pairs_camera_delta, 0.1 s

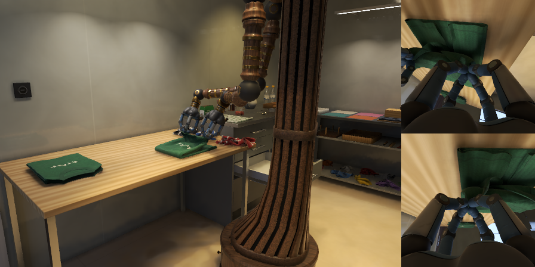R -108 -15 1960, -34 93 -16, 8 -14 -99, 6, tips 0 -13 174, 14 0 173, 0 12 173, -9 -3 171. L 39 17 1824, -44 88 17, 90 43 11, 6, tips 0 14 174, 13 1 173, -2 -11 172, -10 0 171. Base. Camera 1319, 0 -98 -22

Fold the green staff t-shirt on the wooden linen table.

R: position x=+7 y=+8 z=+10 rotation rx=-0.3 ry=-0.1 rz=+0.6 grip=-6 thumb thumb_x=+0 thumb_y=+21 thumb_z=-15 index index_x=-31 index_y=+0 index_z=-24 middle middle_x=+0 middle_y=-31 middle_z=-24 ring ring_x=+27 ring_y=+3 ring_z=-22 | L: position x=+8 y=+8 z=+9 rotation rx=-1.0 ry=-0.5 rz=+1.1 grip=-6 thumb thumb_x=+0 thumb_y=-21 thumb_z=-15 index index_x=-31 index_y=+0 index_z=-24 middle middle_x=+2 middle_y=+30 middle_z=-23 ring ring_x=+27 ring_y=+0 ring_z=-21 | base forward=+0 left=+0 turn_left=+0.0
